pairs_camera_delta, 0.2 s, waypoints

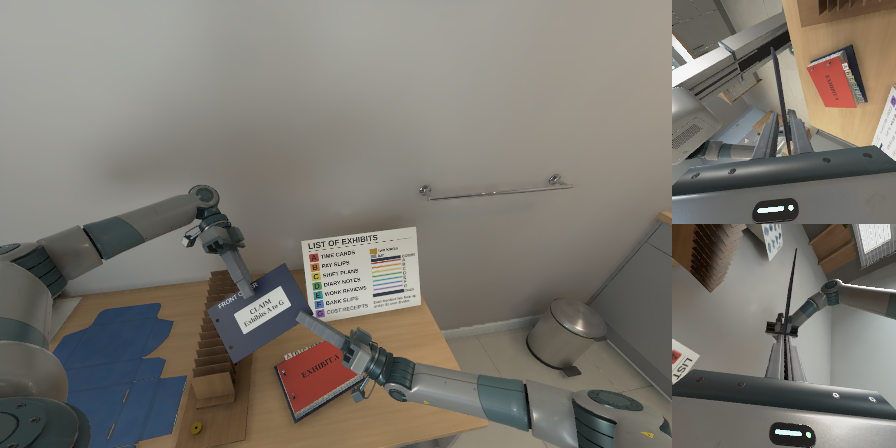R -77 217 624, -86 -49 12, -5 -15 -99, 2. L -205 163 639, 52 84 -16, 5 15 99, 20. Base. Camera 852, 0 -81 -59

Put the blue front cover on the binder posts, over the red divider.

R: position x=+11 y=+6 z=-2 rotation rx=-0.3 ry=+0.2 rz=+0.2 grip=-2 | L: position x=-14 y=-21 z=+5 rotation rx=+0.0 ry=+0.1 rz=+0.0 | base forward=+0 left=+0 turn_left=+0.0
